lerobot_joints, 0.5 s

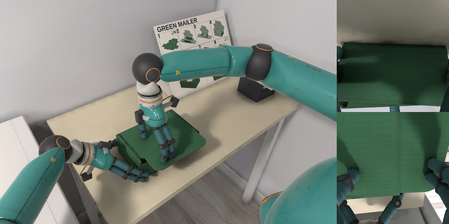R joints 113 31 -69 81 -87 96 75, 500 34 102, -8 0 -100, -100 1 8, 96, tips 0 -57 146, 12 56 146, -12 55 147. L joints 82 61 -60 84 -55 58 19, 554 87 27, -6 -77 -64, 100 -8 0, 126, tips 0 79 142, 12 -76 145, -12 -79 143. Torso joints 385. Base. Camera 108 308 617, 60 -49 -64, -62 -78 2
{"right_j1.pos": 113.0, "right_j2.pos": 31.3, "right_j3.pos": -68.7, "right_j4.pos": 81.3, "right_j5.pos": -86.6, "right_j6.pos": 96.4, "right_j7.pos": 75.3, "right_grip.pos": 76, "right_thumb_x.pos": 0.0, "right_thumb_y.pos": -56.9, "right_thumb_z.pos": 145.8, "right_index_x.pos": 11.5, "right_index_y.pos": 56.2, "right_index_z.pos": 146.1, "right_middle_x.pos": -11.5, "right_middle_y.pos": 55.5, "right_middle_z.pos": 146.7, "left_j1.pos": 82.1, "left_j2.pos": 60.5, "left_j3.pos": -60.3, "left_j4.pos": 84.1, "left_j5.pos": -55.2, "left_j6.pos": 57.7, "left_j7.pos": 19.3, "left_grip.pos": 100, "left_thumb_x.pos": 0.0, "left_thumb_y.pos": 78.8, "left_thumb_z.pos": 142.4, "left_index_x.pos": 11.5, "left_index_y.pos": -75.6, "left_index_z.pos": 145.0, "left_middle_x.pos": -11.5, "left_middle_y.pos": -79.3, "left_middle_z.pos": 143.1, "t1.pos": 385.3, "forward.pos": 0.0, "left.pos": 0.0, "turn_left.pos": 0.0}

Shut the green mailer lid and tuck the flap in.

{"right_j1.pos": 113.0, "right_j2.pos": 31.3, "right_j3.pos": -68.7, "right_j4.pos": 81.3, "right_j5.pos": -86.6, "right_j6.pos": 96.3, "right_j7.pos": 75.3, "right_grip.pos": 76, "right_thumb_x.pos": 0.0, "right_thumb_y.pos": -56.8, "right_thumb_z.pos": 145.9, "right_index_x.pos": 11.5, "right_index_y.pos": 56.3, "right_index_z.pos": 146.0, "right_middle_x.pos": -11.5, "right_middle_y.pos": 56.5, "right_middle_z.pos": 146.6, "left_j1.pos": 82.1, "left_j2.pos": 60.6, "left_j3.pos": -60.3, "left_j4.pos": 84.3, "left_j5.pos": -55.2, "left_j6.pos": 57.6, "left_j7.pos": 19.5, "left_grip.pos": 97, "left_thumb_x.pos": 0.0, "left_thumb_y.pos": 52.8, "left_thumb_z.pos": 150.4, "left_index_x.pos": 11.5, "left_index_y.pos": -50.6, "left_index_z.pos": 151.9, "left_middle_x.pos": -11.5, "left_middle_y.pos": -57.3, "left_middle_z.pos": 150.0, "t1.pos": 385.2, "forward.pos": -0.1, "left.pos": 0.0, "turn_left.pos": 0.0}
